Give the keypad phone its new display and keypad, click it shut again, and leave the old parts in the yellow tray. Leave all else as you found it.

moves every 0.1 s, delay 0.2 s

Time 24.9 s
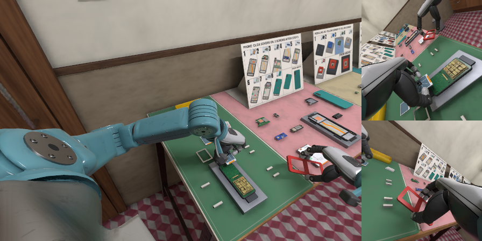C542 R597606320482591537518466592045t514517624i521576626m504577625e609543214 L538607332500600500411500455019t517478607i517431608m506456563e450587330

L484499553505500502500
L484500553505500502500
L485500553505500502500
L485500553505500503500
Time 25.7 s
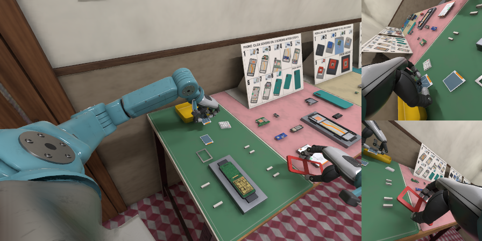C542 R597606320482591537518466592045t514517624i521576626m504577625e609543214 L524607380492599514411499454019t517478607i517431608m506456563e441574337

Rt503518497 L486506549505500502500
L487509545505500502500
L490509534504500502500
L494508520
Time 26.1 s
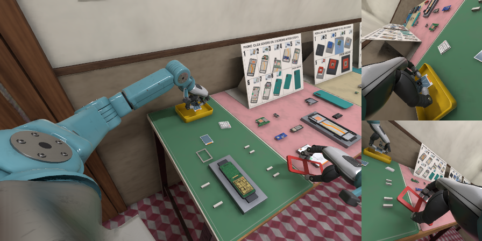C542 R597606320482591537518466592045t515517624i521576626m504577625e609543214 L517608402489597520411500454019t517478607i517431608m506456563e446572339

L498506509
hold
L501501500501500500500
hold
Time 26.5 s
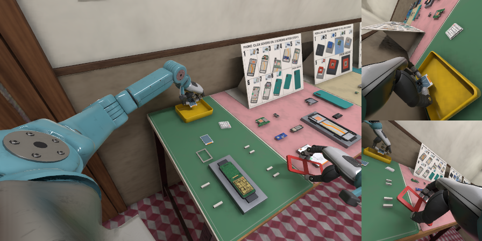C542 R597606320482591537518466592045t516516624i521576626m504576625e609543214 L515611410488597522411499454019t517478607i517431608m506456563e449572339

L500500500
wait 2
L500502500t498497498m500499499
L500506499
Rt500518497 L500513499
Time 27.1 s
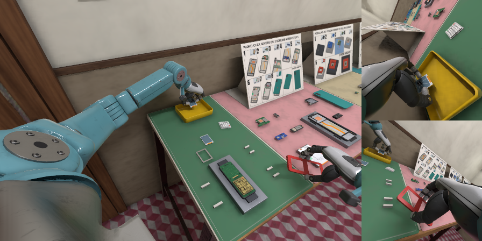C542 R597606320482591537518466592045t516516624i521576626m504576625e609543214 L515611410488597523411500454019t517478607i517431608m506456563e449572339

L500517500
L500514500
L500508500
hold
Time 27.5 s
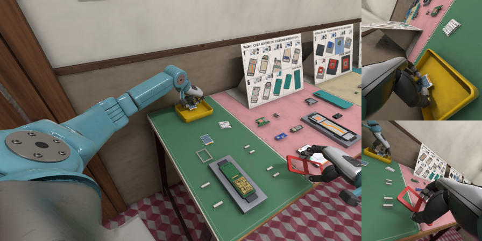C542 R597606320482591537518466592045t515516624i521576626m504576625e609543214 L515616410488597523411500454019t516477607i517431608m506455562e449573339

hold
hold
Lt500498499i500503499
L500499500t501500500i500501500
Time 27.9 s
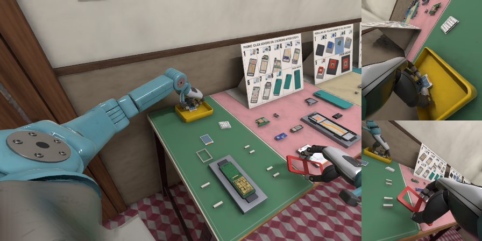C542 R597606320482591537518466592045t515517624i521576626m504576625e609543214 L515618410488597523411500454019t516477607i517431608m506455562e449574338

Lt500501500i500499500
L500498500t500502500i500498500
L500496500t499503500i500497500
L500493499t500502500i500497500m500501505
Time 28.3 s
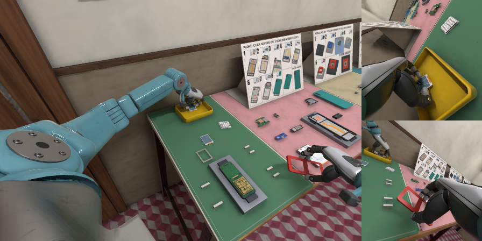C542 R597606320482591537518466592045t515517624i521576626m504576625e609543214 L515618410488597523411500454021t516478607i517430608m506455562e449574338

L501490494499500500500t500503500i499495500m500502507
L503486487498500499500m500501508
L506485475496501498500m500500506
L509485464494501497500m500500504
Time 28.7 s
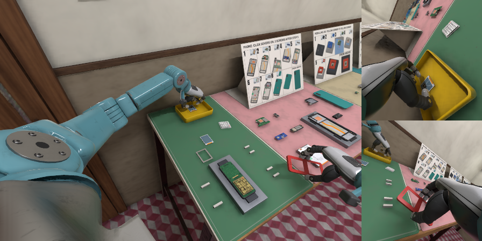C542 R597606320482591537518466592045t515517624i521576626m504576625e609543214 L515614408488597522411500454025t516481607i516426608m506457568e448573338

L511487457493501497500m500500503
L512491454493501497500e486499497
L512496452492501496500
L512502451492501496500
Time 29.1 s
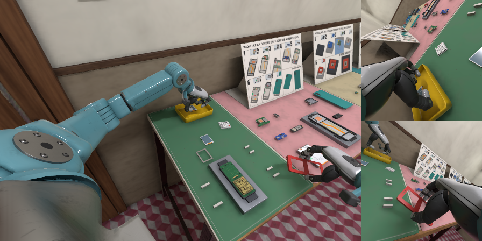C542 R597606320482591537518466592045t515517624i521576626m504576625e609543214 L520608390493599514411500455027t516482607i516424608m506457574e441573337

L512508452492501496500
L512513454492502497500
L511517460493502497500
L508518467494501498500
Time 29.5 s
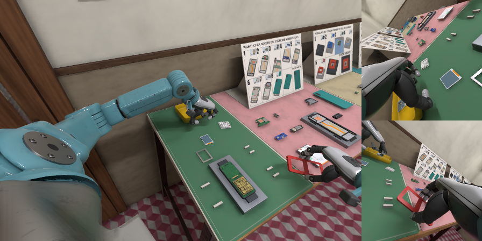C542 R597606320482591537518466592045t515517624i521576626m504576625e609543214 L525611369499600503410500457027t516482607i516424608m506456574e437576334

L505514479496500498500
L503509489498500499500
hold
L500502499
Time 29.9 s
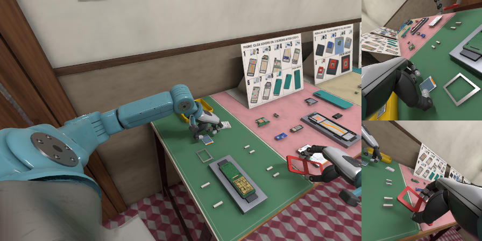C542 R597606320482591537518466592045t515517624i521576626m504576625e609543214 L528617359501600497410500457027t516482607i516424608m506456574e436580332

hold
hold
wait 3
L500503501
L500507501
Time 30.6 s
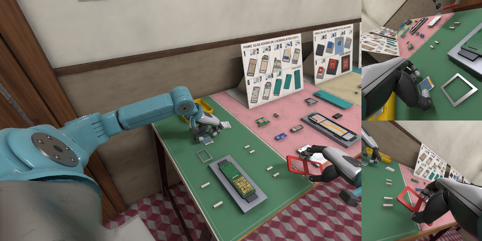C542 R597606320482591537518466592045t515517624i521576626m504576625e609543214 L528617359501600497409500458027t516482607i516424608m506456574e436580332

L500510501500501499500
L500511501t501497499i501503499
L500508500t501495499i501505499
L500504500i501505500
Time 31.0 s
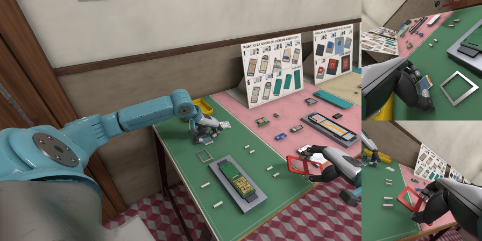C542 R597606320482591537518466592045t515517624i521576626m504576625e609543214 L528620360502600497409500458027t516482607i516424608m506456574e436581331

Li500505500
L500501500t500498500i500505500
Li500502500
Lt500501500
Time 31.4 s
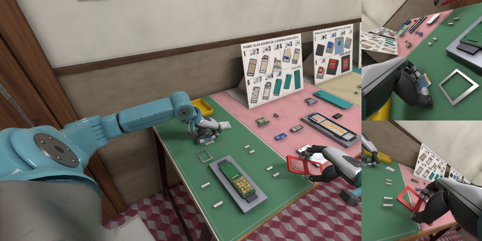C542 R597606320482591537518466592045t515517624i521576626m504576625e609543214 L528622360502600497409501458019t517478606i517431607m506456574e436582330

Lt500499500i501503499m500500497
hold
Lt500497499i500504499m500500497
Li500505499m500500497
Lt500497499m500500497
Lt500496499i501506498m500500497
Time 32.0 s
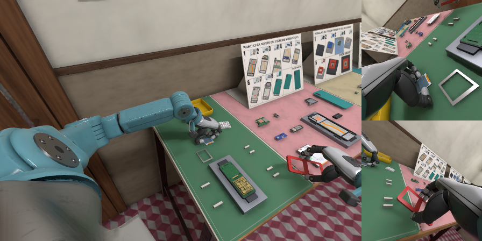C542 R597606320482591537518466592045t515517624i521576626m504576625e609543214 L528622360502600497409501458019t517478606i517431608m506456571e436582330

hold
L500500500m500500497
L500498500
L501493496499500500500m500500497
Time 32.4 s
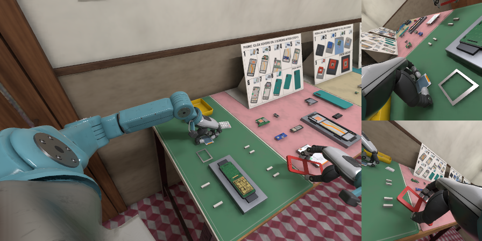C542 R597606320482591537518466592045t515517624i521576626m504576625e609543214 L528622360502600497409500458018t517477607i517431608m506456567e436581331

L503486490
L507480480498499499500
L512475469497499499500t500496498m500499498
L516476459497499499500
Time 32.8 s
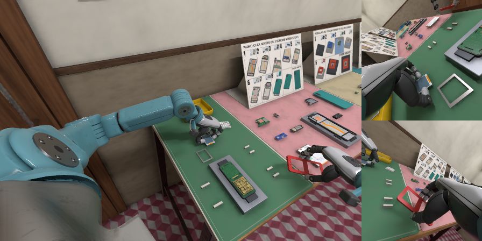C542 R597606320482591537518466592045t515517624i521576626m504576625e609543214 L529617355502600495409500458018t517477607i517431608m506456564e437581331

L517481454497499498500
L517490452496499498500
L517499451495499498500
L516506456496499498500
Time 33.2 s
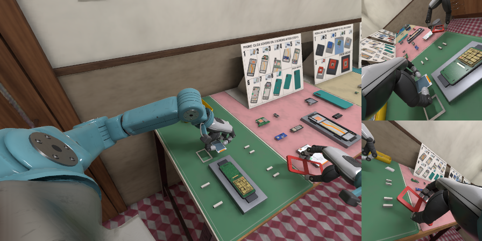C542 R597606320482591537518466592045t515517624i521576626m504576625e609543214 L535609339505600492410501456019t517477607i517431608m506455562e441583331

L512509466497499499500
L507509478
L504507491
L501504498
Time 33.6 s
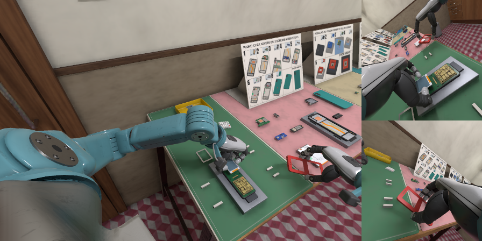C542 R597606320482591537518467592045t515517624i521576626m504576625e609543214 L541611322507599487411500455019t517477607i517431608m506455562e448590327

hold
hold
hold
hold
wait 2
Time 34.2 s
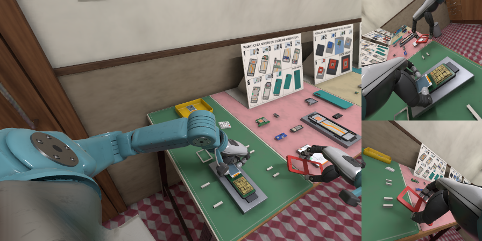C542 R597606320482591537518466592045t515517624i521576626m504576625e609543214 L542613321507599486411500455019t517477607i517431608m506455562e449591326

hold
L500502499
L500504499500501499500
L500505499
L499505500
hold
L500501499
